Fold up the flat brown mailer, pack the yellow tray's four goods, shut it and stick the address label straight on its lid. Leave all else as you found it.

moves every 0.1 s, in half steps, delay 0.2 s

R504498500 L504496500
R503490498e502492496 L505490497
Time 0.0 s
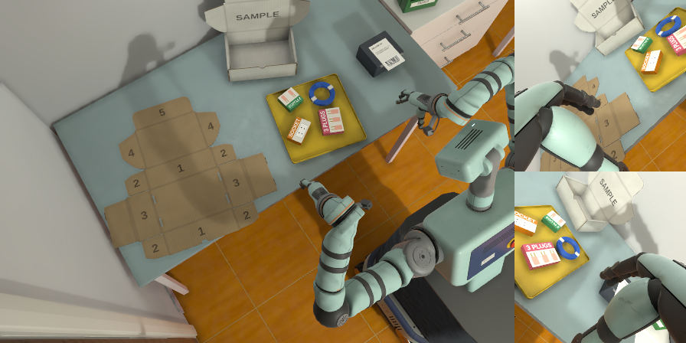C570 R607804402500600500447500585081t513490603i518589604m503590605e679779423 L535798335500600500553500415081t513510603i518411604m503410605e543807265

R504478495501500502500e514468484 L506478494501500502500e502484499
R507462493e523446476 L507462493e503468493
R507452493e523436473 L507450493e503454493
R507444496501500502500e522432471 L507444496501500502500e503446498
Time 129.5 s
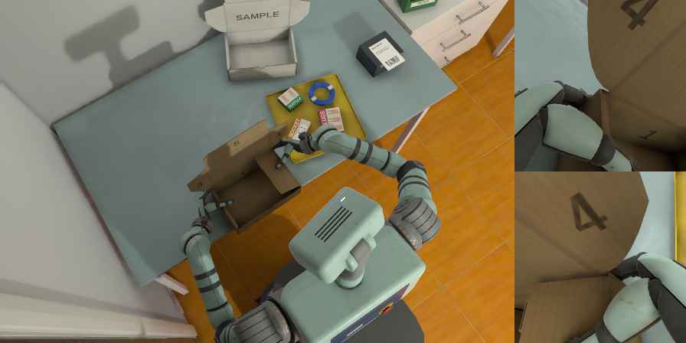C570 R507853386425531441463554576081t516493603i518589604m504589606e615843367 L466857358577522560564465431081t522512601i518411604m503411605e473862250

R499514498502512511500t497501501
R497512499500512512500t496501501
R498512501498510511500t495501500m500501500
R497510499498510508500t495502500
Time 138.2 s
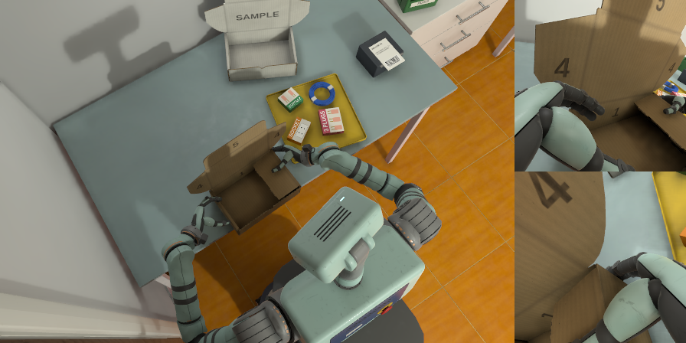C570 R505857386412520457471547583081t514492602i518589604m503590606e615854353 L468839340581551529535496407063t513499604i517425605m503423605e453851242

L528498510510528522500t500497500i500501500m500502500
L528498510510528522500
L528498510508526523500
L527498509508526523500
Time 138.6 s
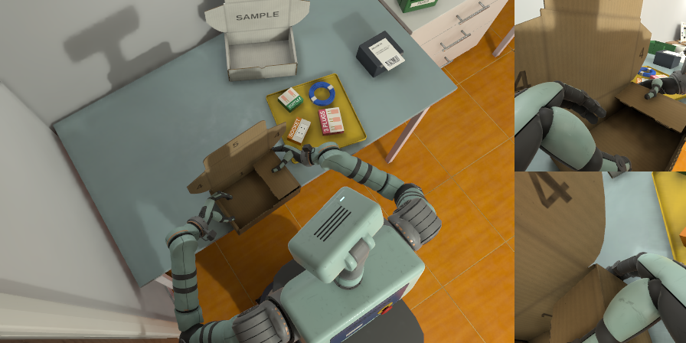C570 R505857386412520457471548583081t515493602i518589604m503590606e615854353 L474840342575564515514507401051t513492604i517429605m503428605e449849248

L527498509508528523500e493494540
L528498510508528523500
L528498510508528523500
L530498509509528525500
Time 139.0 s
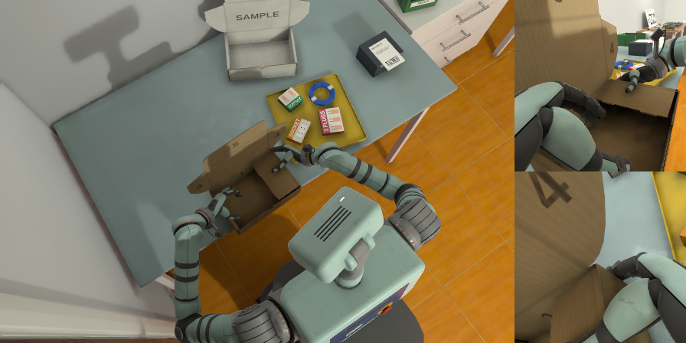C570 R505857386412520457471548583081t515493602i518589604m503590606e615854353 L480840344565576505491514401054t513494604i517428605m503428605e447847256

L530500509511528524500
L530498509510528522500
L536498515508528523500
L545500521508528523500e509490558
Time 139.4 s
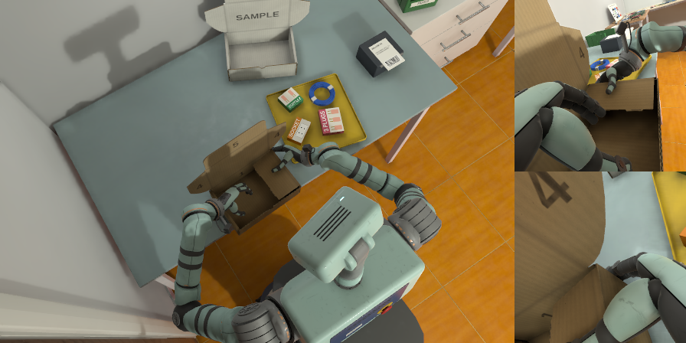C570 R505857386412520457471548583081t515493602i518589604m503590606e615854353 L486841347550587498467517407054t513494604i517428605m503428605e445845265

L557502530508528523500e520492568
L566500536508526523500e524488575
L568500539508526523500e529484579
L570502538510528522500e534484575
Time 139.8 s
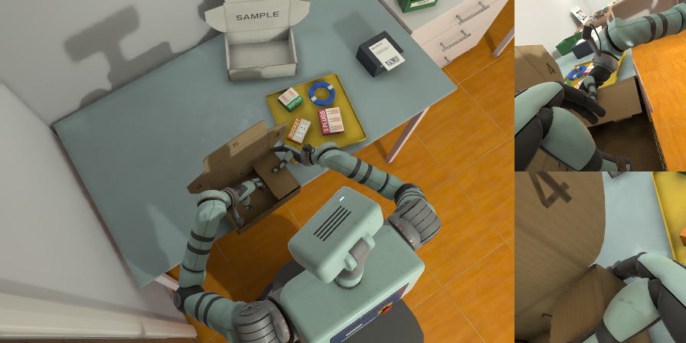C570 R505857386412520457471548583081t515493602i518589604m503590606e615854353 L496842352532594495445514417054t513494604i517428605m503428605e446842277

L570502538510528522500e539482572
L567502538510526522500e545480569
L566508536509526521500e549482561
L561514532508522519500
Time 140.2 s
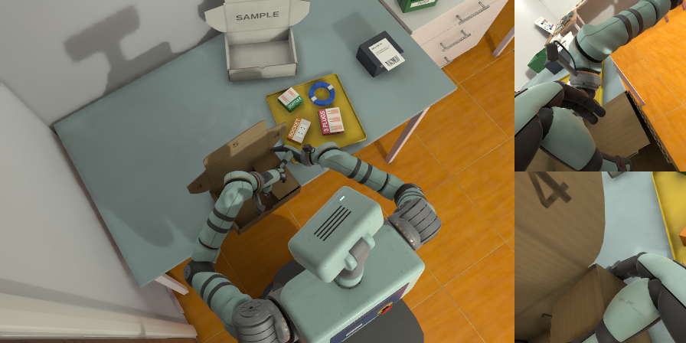C570 R505857386412520457471548583081t515493602i518589604m503590606e615854353 L510843361514599496427507432054t513494604i517428605m503428605e454838295

L535510518505512511500
L509502503
hold
L499496498502500499500
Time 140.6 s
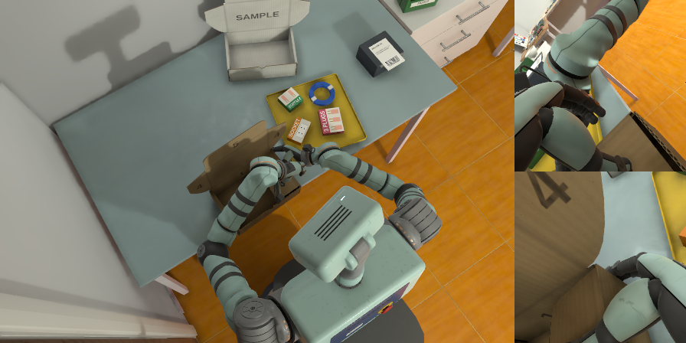C570 R505857386412520458471548583081t515493602i518589604m503590606e615854352 L522845368499600499417499444054t513494604i517428605m503428605e463834305

hold
hold
hold
L498498497
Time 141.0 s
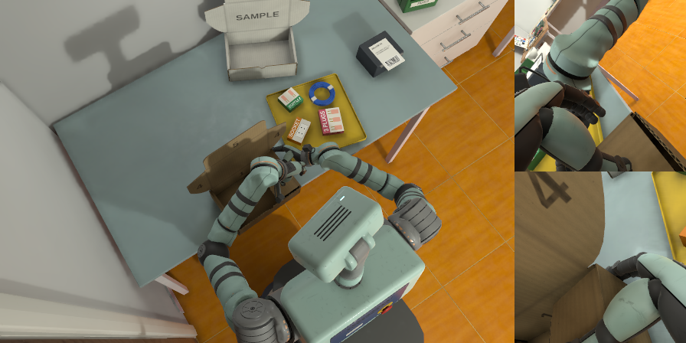C570 R505857386412520458471548583081t515493602i518589604m503590606e615854353 L522845368500600500417500444054t513494604i517428605m503428605e463834305

hold
hold
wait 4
L497520499500498500500
L496542500500496500500
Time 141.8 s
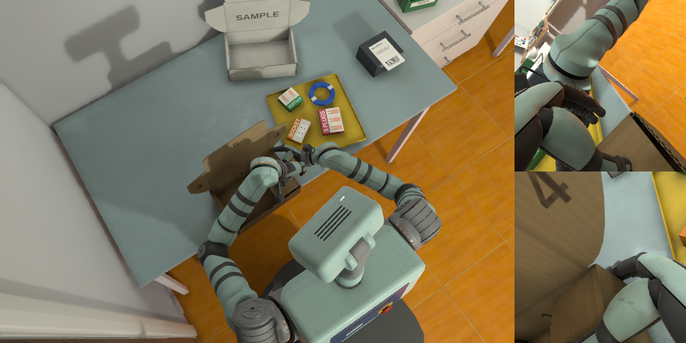C570 R505857386412520458471548583081t515493602i518589604m503590606e615854353 L522845368500600500417500444054t513494604i517428605m503428605e463835305

L495544496
L492536491500498500500t500497500i500503500m500503500
L494528494t500495500i500505500m500505500
L499522498t500499500i500505500m500505500
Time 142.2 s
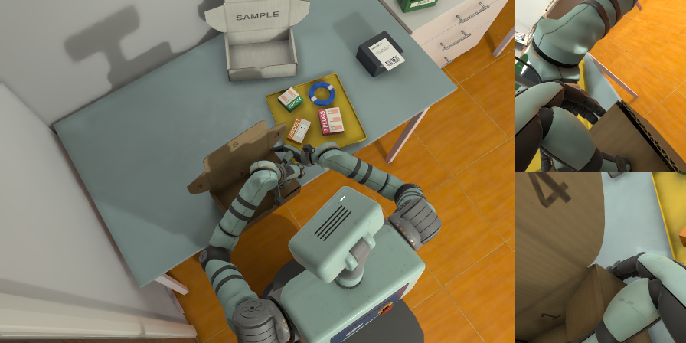C570 R505857386412520458471548583081t515493602i518589604m503590606e615854352 L521853368500600500418500443053t513493604i517428605m503428605e464838302

L501520502t500502500i500505500m500505500
L503518501i500505500m500505500
L503516501i500505500m500505500e496500498
L503516501i500505500m500505500e492496498
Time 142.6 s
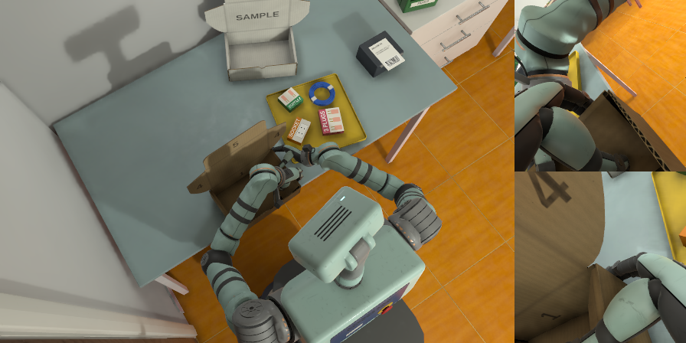C570 R505857386412520458471548583081t515493602i518589604m503590606e615854353 L521858368500600499418499442045t513492604i517434605m503434605e465841300

L503516501i500505500m500505500e498502497
L504514502i500505500m500505500
L504514502i500505500m500504500
R499504498 L503514501i500505500m500504500
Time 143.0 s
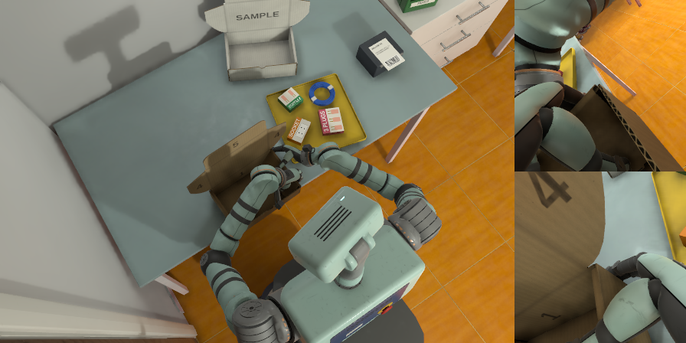C570 R505857386412520458471547583081t515493602i518589604m503590606e615854353 L522862368499600499418499442041t513493604i517441605m503440605e464841299

R499498498 L503508501i500505500m500505500
R499492498 L503500501i500505500
R499490498507494503500 L503498501i500499500m500505500
R502488499510488505500 L503498501m500505500
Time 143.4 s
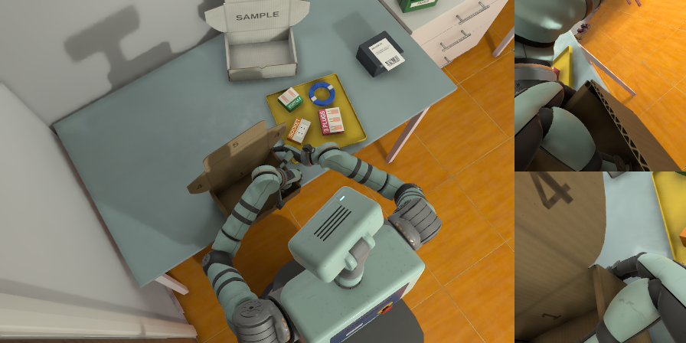C570 R505856386412520458471548583081t513494602i518589604m503590606e615854353 L523865369500600499418499442036t513494604i517446605m503446605e465842299

R506490498516482506500 L503498501t500497500i501500500m500501500
R509494499520478509500t502497501 L504498500t501483499i500510497m500503498e493492504
R504496500512486507500t503496501 Lt502470495i499519493m500506496e491492504
R502498499504496502500t503496501 Lt503463490i499522490m501511494
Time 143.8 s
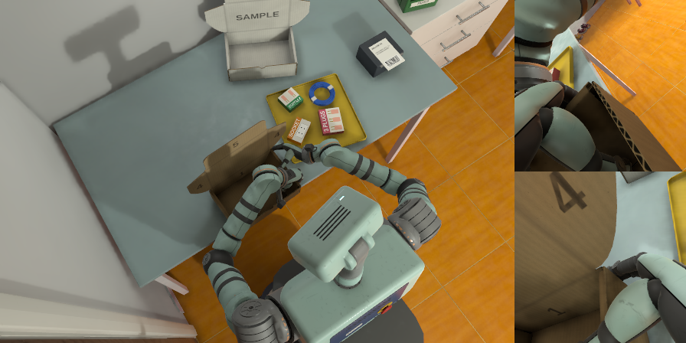C570 R506855386416521450460538583081t510494602i518589604m503590606e617852356 L523865369500600499418499442034t513494604i518446605m503448605e466842299

Lt503469491m501511495
Lt503468490i500523490m501514495
Li500524490m500514495
Rt498503500 Lt503471489i500523490m500514495
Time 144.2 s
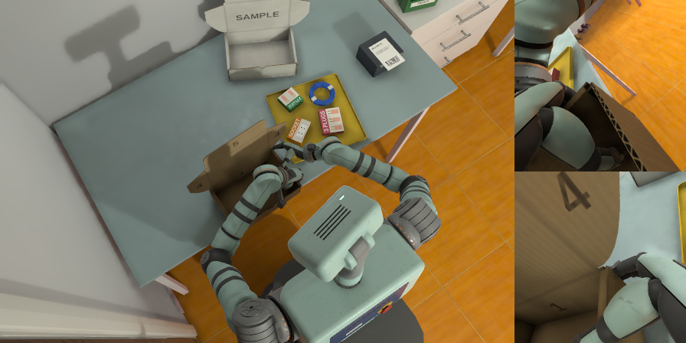C570 R506854386418521448456535583081t515487603i518589604m503590606e619850358 L524865369500600500418499442018t512482604i516452604m504451604e464841300

Rt496503501 Lt504471489i499522490m500513495
Rt495504501 L499496498t504474489i498520490m500512495
Rt494505502
Rt494504501 Lt505472488m501510495
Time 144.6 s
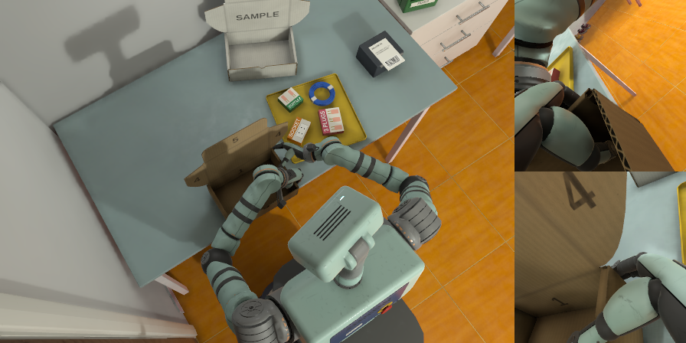C570 R506854386417522448457535583081t517487602i518590604m503590606e619850358 L524865369500600500418500442004t512476603i517460604m504459603e465841300

Rt494503500
Rt493504500i500499500
hold
Rt494502500
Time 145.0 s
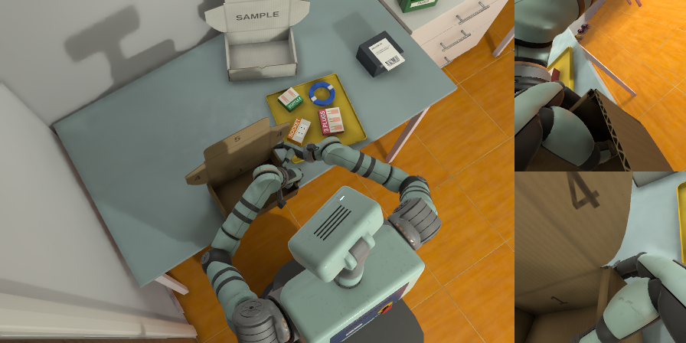C570 R506854386417522448457535583081t515490603i518590604m503590606e619850358 L524865369500600500418500442004t512477604i518461604m503460604e465841300

hold
hold
Ri500501500
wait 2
R499504498
R498512497t495502500i500499501
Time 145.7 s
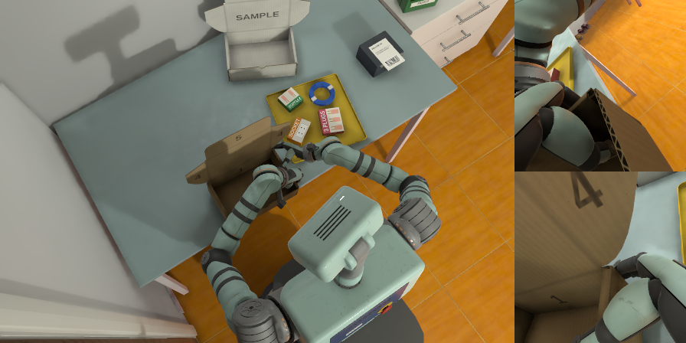C570 R506854386417522448457535583081t513491603i518590604m503590606e619850358 L524865369500600500418500442004t512477604i518461604m503460604e465841300

R497518495t494503500
R497522495t492504500 Lt505471487i498518490
R498524494t490506500
R498528494t489506500i498499500
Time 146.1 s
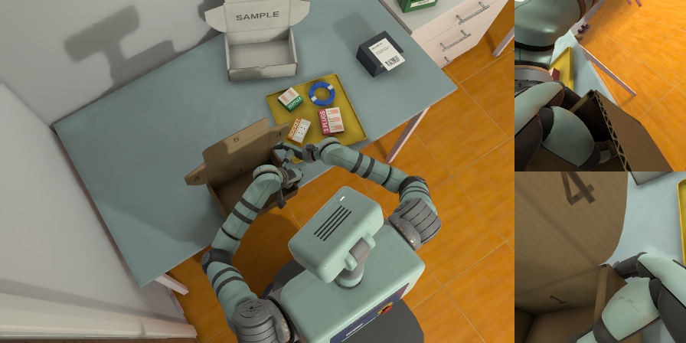C570 R505856386417521448457535583081t519489603i519590604m503590606e618850357 L524865369500600500418500442004t512477604i518462604m503460604e465841300

R496532493t485506500
R495532492t480506500 Lt505471489i498516491m502508496
R497530492t479506501 Lt502487496i499507496m501503498
Rt479506502i497498501 Lt500499500i500499500m500499500
